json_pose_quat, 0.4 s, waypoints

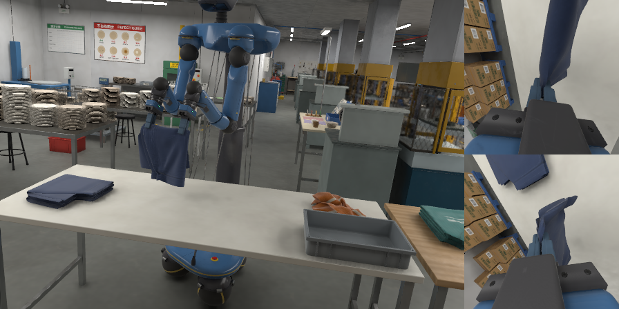R 537 80 337, 39 16 -90, -84 -34 -43, 7. L 465 256 337, 40 16 -90, -84 -34 -43, 8. Base. Camera 1501 1622 687, -69 -68 -25, -71 70 8
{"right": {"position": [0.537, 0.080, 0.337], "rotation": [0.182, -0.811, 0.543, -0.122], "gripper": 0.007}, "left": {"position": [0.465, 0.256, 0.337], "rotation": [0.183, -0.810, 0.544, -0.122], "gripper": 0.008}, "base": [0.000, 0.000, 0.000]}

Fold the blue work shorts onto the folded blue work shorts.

{"right": {"position": [0.546, 0.029, 0.345], "rotation": [0.177, -0.771, 0.597, -0.136], "gripper": 0.006}, "left": {"position": [0.496, 0.212, 0.345], "rotation": [0.179, -0.769, 0.598, -0.139], "gripper": 0.005}}
